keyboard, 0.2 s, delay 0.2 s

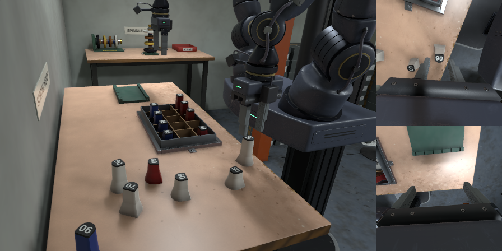R -105 181 1137, 0 100 0, -35 0 94, 110. L 163 267 598, 0 100 0, 85 0 52, 42. Base. Camera 364, 2 41 91, 100 -5 0

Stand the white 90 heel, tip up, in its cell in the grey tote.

L> a1 f12
